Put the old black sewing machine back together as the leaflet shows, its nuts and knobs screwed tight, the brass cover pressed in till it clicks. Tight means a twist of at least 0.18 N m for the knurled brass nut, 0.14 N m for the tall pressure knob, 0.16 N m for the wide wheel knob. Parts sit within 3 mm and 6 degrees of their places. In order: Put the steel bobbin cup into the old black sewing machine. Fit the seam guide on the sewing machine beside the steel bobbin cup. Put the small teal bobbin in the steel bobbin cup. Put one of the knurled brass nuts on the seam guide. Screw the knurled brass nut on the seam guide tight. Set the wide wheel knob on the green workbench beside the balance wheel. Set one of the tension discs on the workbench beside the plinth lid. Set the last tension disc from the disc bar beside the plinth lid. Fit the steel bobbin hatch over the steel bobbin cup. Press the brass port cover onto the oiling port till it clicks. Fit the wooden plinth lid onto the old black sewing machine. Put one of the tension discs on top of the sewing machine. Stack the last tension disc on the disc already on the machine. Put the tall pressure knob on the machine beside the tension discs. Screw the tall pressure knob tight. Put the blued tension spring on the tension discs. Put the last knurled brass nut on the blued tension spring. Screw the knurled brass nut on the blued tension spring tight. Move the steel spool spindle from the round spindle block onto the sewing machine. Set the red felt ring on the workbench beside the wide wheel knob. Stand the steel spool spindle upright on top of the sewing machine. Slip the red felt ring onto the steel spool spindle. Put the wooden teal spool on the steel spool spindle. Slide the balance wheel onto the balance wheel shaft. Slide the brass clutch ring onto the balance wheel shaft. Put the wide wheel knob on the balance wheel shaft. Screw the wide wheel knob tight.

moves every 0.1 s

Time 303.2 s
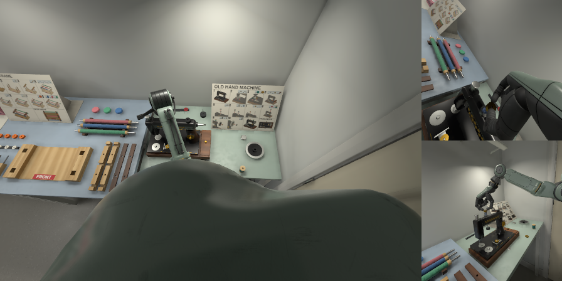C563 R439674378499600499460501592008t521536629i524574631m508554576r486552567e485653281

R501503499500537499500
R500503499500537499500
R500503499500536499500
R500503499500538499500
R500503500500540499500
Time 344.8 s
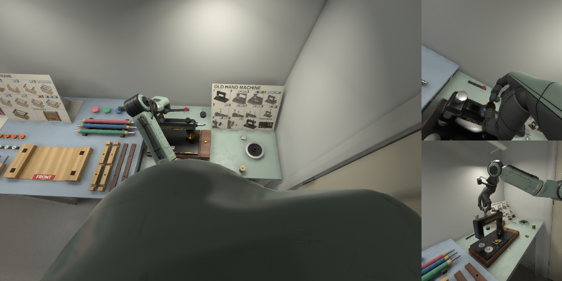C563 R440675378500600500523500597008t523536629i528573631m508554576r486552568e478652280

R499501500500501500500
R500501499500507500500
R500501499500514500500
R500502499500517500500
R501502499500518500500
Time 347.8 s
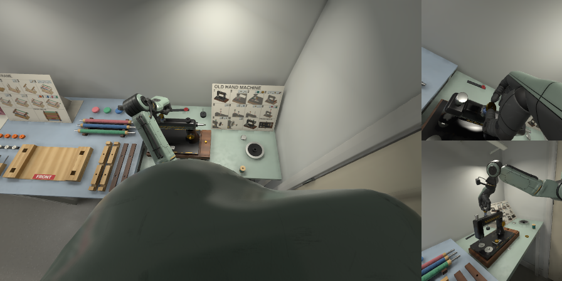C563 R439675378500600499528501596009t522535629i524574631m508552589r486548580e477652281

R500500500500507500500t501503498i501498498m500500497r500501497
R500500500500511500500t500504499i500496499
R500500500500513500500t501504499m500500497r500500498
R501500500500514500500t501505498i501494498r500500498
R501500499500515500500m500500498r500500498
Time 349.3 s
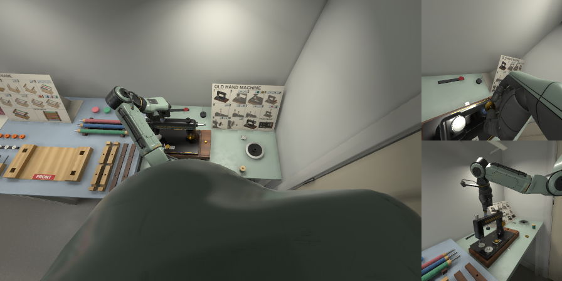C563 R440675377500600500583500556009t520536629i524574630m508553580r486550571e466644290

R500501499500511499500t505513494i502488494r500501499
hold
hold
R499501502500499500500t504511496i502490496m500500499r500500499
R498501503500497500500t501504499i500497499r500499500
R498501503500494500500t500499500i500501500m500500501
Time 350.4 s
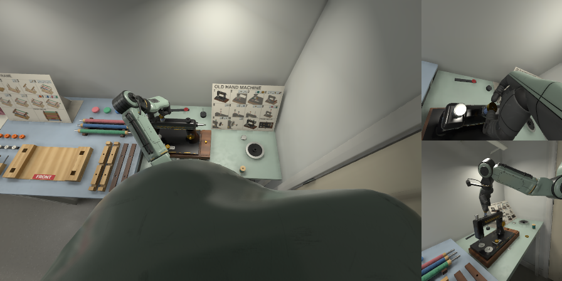C563 R439675378501600498550501587013t520533629i523576631m508554580r486550571e473649284

R500499500501468501500t501499500i500503500m500499504r500499503
R500500500501485501500t502502500m500499506r500499506
Rm500500507r500499506
Rm499500505r500499505
R500500500500500500500m499500504
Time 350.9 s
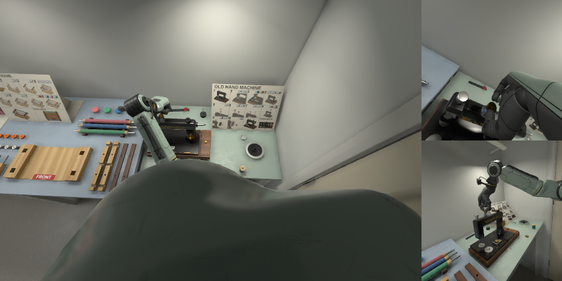C563 R439675378500600500523500597013t522533629i523579631m508553587r487549578e478652280

Rm500500502
Rr500500501
hold
Rt500502500i500498500
R499500500t500505500i500495500
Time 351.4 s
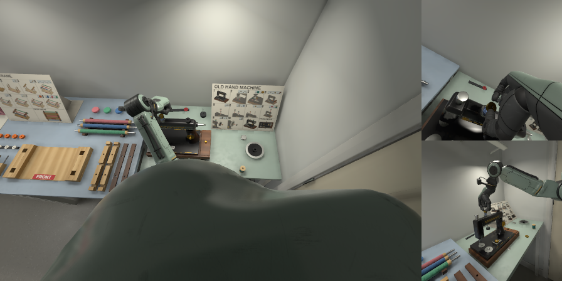C563 R439675378500600499523501597012t522534629i523578631m508553589r487548580e478652280

R499500500501501500500i500495500
R500500500501502500500t500499500i500495500
R500500501500503500500t501499499i500499500
R500500501499504500500t501505497i501494497m500500499r500500498
R500500500500505500500t501504498i501497498m500500497r500500497
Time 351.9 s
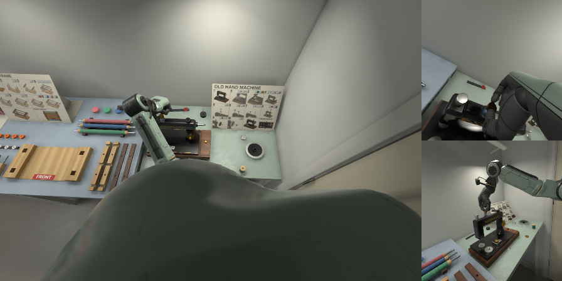C563 R439675378500600500529500596009t522535629i524574631m508553589r487548579e477652281

R501500499500508500500t501506498i501496498m500500496r500500496
R501500499500512500500i501495498m500500496r500500496
R501500500500514500500t501506498i501494498m500500496r500500497
R501500499500515500500t501507497i501493497m500500496r500501497
R501500499500515499500m500500496
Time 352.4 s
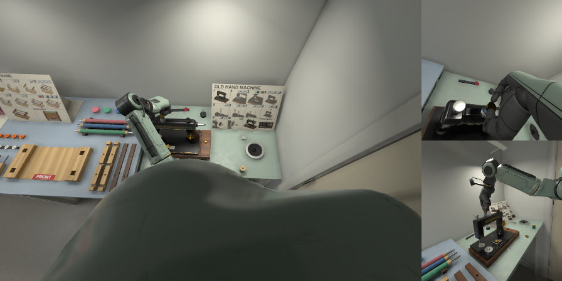C563 R440675378500600500551500586008t521536629i524573630m508553582r487549573e474650283

R500500499500513499500t502508496i501493497r500501498
R500500499500508500500i501492497r500501498
Rt503509496i501491496
hold
Rt503510496i501490496
R501500499500501500500t503511495i501490495
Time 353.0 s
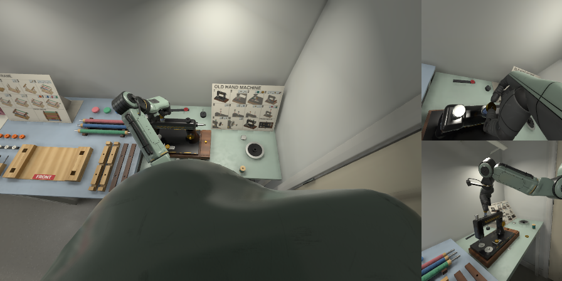C563 R439675378500600500559500581008t520536629i524573631m508553580r487550571e471649285

R501500499500508500500i502489495
R501501498500515500500
R501501498499517500500t505513494i502488494m500501499r500500499
R501501498499518500500
R501501497500518500500t506514493i501487493m500500498
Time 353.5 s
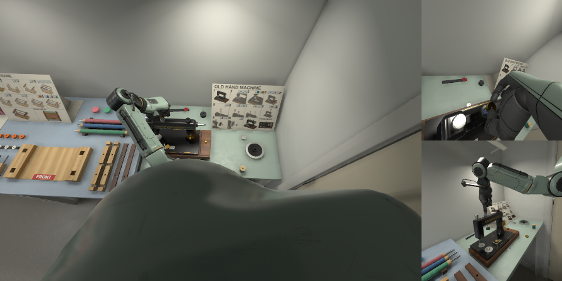C563 R440675378500600500579500562008t518536629i525574631m508554579r487550570e467645289

R501501497500517500500
R501501497499511500500t508515493i501486493r500501499
hold
Rt509516492i501484492m500501499r500501499
hold
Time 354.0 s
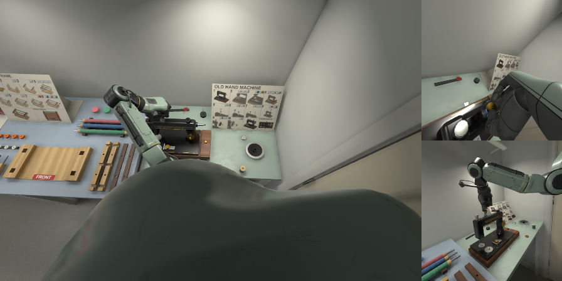C563 R439675377500600500585500553008t518536629i524574631m508554577r486552569e465643291

R500499499500500500500
hold
hold
hold
R500500500500500500500
hold
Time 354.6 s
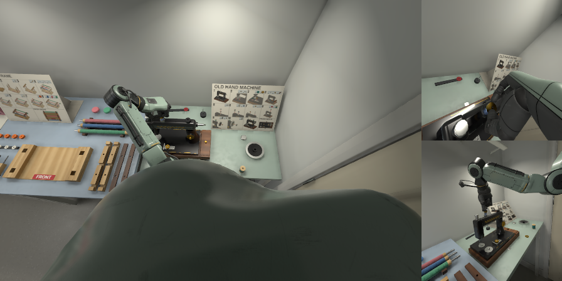C563 R439675378500600500584500554009t518536629i524574631m508554577r486552569e465643291

hold
Rt509517492i503485492m500500499r500500499
Rt509516492
R500500499500502500500t504508497i501493497
R501500497500504500500t499500500i499500500m500500501r500500501
R501500497500504500500t500499500
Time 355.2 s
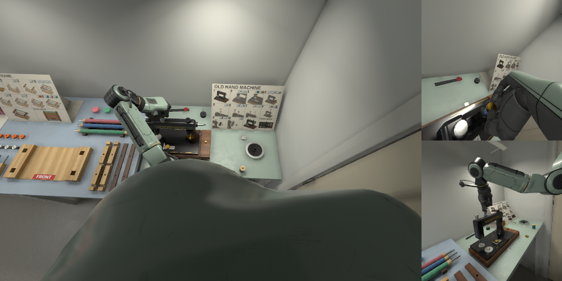C563 R439675378500600500585500552009t519536629i524574631m508554576r486552568e465643291

R501500497i500501500
R501495498500500500500t500498500i500502500
R501488499499499501500t500498500i500502500
R510483500499498504500t501496500i499506500m500499504r500498503
R525482500499496508500t502498500i499505499m500498508r500497507
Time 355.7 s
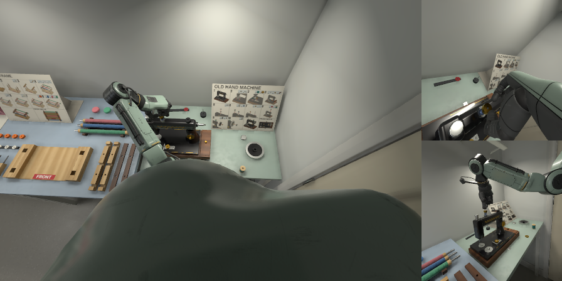C563 R440671377498600499585502552012t518534629i523577631m508554577r486551569e466643292

R537491499t503499500i500503499m500499509r500498508
R544503497500501499500m500500507r500499506
R540510497501504494500m500500504r500500504
R529510498501503494500m500500502
R518507499500502496500t501500500m500500501
